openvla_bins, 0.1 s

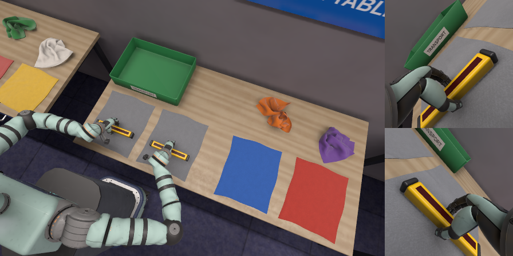R -122 117 1129, 0 35 94, 38 -87 32, 40, tips 13 13 105, 18 65 105, 4 66 106. L -428 2 1171, 0 34 94, -38 87 -32, 41, tips 13 -12 104, 18 -66 105, 4 -66 106. Base. Camera 1122, 0 -34 -94

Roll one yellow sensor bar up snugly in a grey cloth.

128 127 124 128 128 128 126 128 128 128 128 128 128 128 128 128 128 126 124 128 128 128 125 128 127 128 128 128 128 128 129 128 128 128 128
